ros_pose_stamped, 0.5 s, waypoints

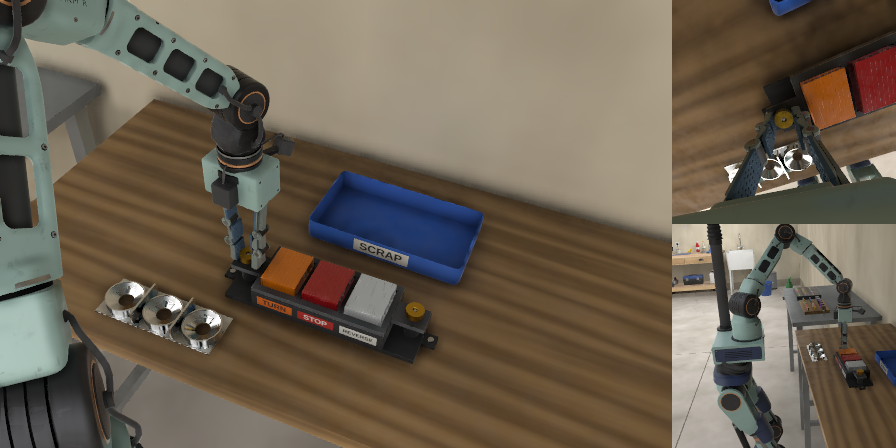R 480 54 931, -1 -1 -100, -14 -99 1, 27. Base. Camera -139 -317 1660, 69 25 -68, 38 -93 4
pose: {position: {x: 0.4800, y: 0.0536, z: 0.9311}, orientation: {x: 0.998, y: -0.068, z: -0.002, w: 0.003}}
gripper: {position: 0.0269}
base: {forward: 0.0000, left: 0.0000, turn_left: 0.000}

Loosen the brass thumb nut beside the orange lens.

pose: {position: {x: 0.4801, y: 0.0536, z: 0.9311}, orientation: {x: 1.000, y: 0.028, z: -0.002, w: 0.003}}
gripper: {position: 0.0001}
base: {forward: -0.0003, left: 0.0000, turn_left: 0.000}
